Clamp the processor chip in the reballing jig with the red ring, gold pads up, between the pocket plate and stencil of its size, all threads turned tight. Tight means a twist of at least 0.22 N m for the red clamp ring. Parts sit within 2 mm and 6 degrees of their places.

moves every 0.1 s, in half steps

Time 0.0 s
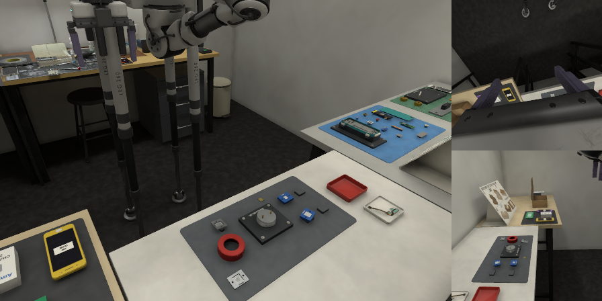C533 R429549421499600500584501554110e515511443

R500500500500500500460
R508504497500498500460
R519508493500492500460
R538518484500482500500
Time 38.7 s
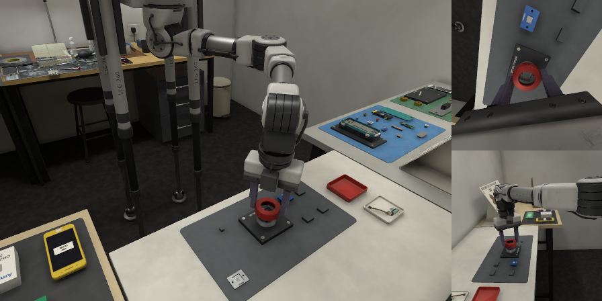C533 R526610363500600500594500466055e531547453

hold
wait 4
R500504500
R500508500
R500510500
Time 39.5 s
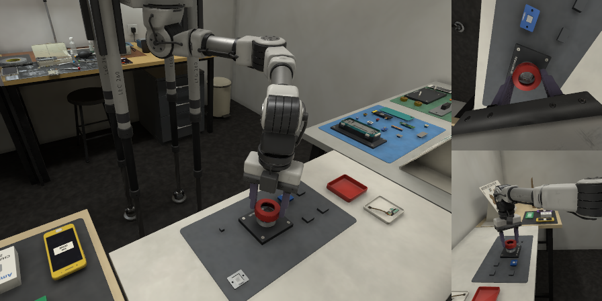C533 R526611363500600500594500466055e531547453

R500508500
R500508500
R500508500
R500508500
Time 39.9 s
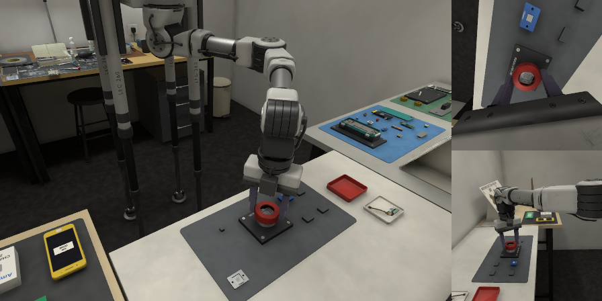C533 R526613363501600500594499466055e531548453

R500506500
R500502500
hold
hold
R500502500502546501500
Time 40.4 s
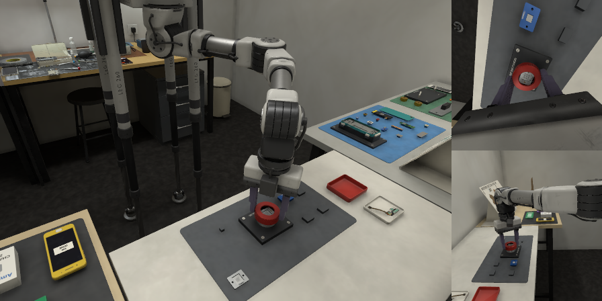C533 R526613363500600500594500466055e531548453

R500502500501594503500
R500502500501610503500
R500502500501610503500
R500502500504610502500
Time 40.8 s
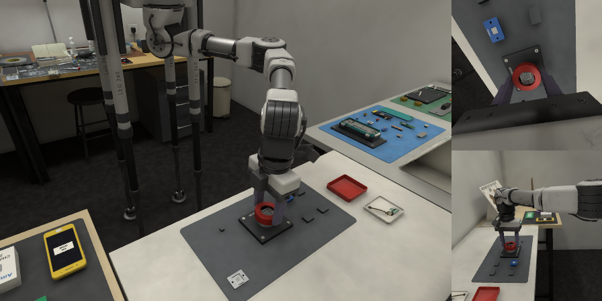C533 R526613363500600499544499410055e531548454

R500502500504610502500
R500502500504610502500
R500502500504610502500
R500502500502610501500
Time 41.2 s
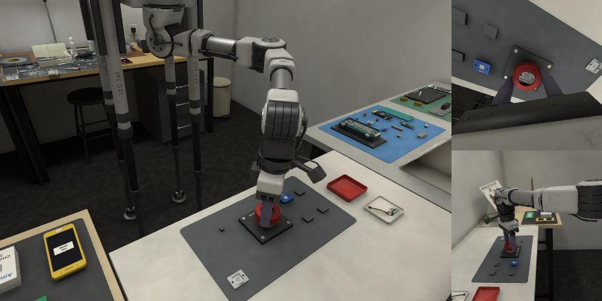C533 R526613363500600499463499407055e531548454

R500502500503612499500
R500502500503612499500
R500502500503610499500
R500502500503610499500
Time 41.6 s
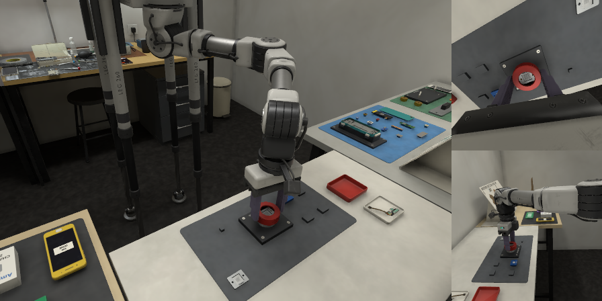C533 R526613363500600499406499465055e531548454

R500502500503612499500
R500502500503612499500
R500502500502610501500
R500502500502610501500
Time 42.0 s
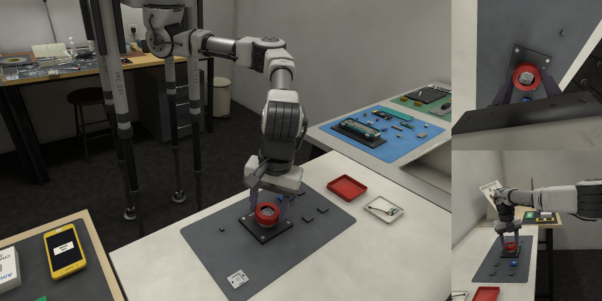C533 R526613363500600500411500547055e531548453

R500502500502610501500
R500502500502610501500
R500502500502610501500
R500502500502610501500
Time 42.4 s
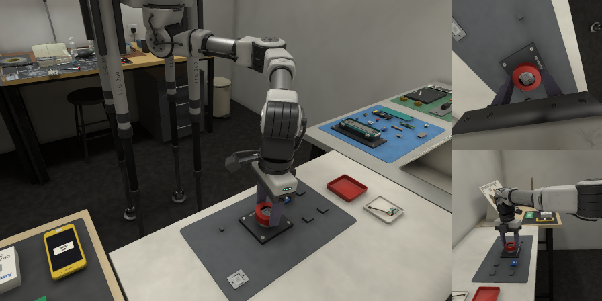C533 R526613363500600499475501597055e531548454

R500502500504612502500
R500502500504612502500
R500502500504610502500
R500502500503610499500
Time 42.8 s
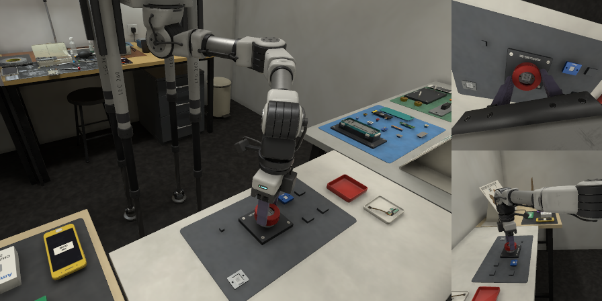C533 R526613363499600499555501583055e531548454

R500500500503610499500
R500500500503610499500
R500502500503604499510
R500502500503566499508
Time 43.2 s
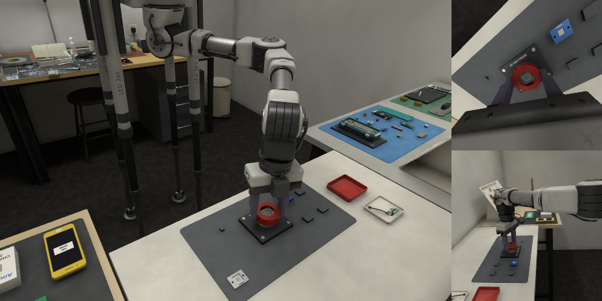C533 R526614363499600499599501517055e531548454

hold
hold
R500500500501492498500
R500498500498454499500
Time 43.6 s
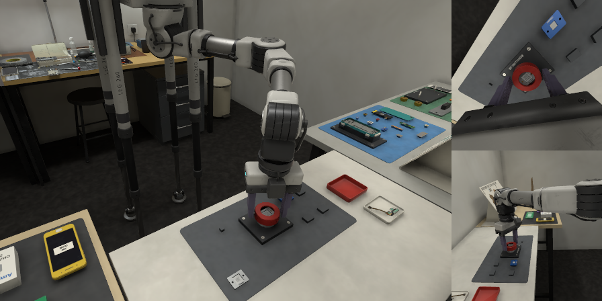C533 R526614363500600500600500509063e531548453

R500498500498412499500
R502500501498392499500
R501500498500390500500
R501500498500390500500
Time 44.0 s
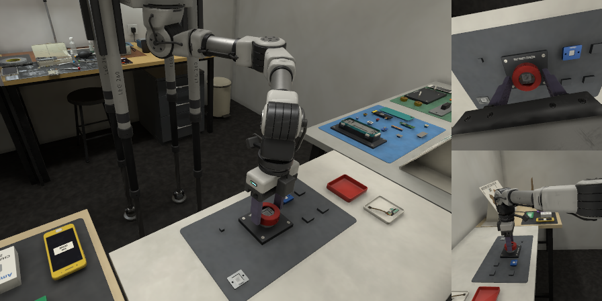C533 R526614363500600500568500574063e531548453

R500500500499390497500
R499500502499390497500
R500500500498388499500
R500500500498388499500
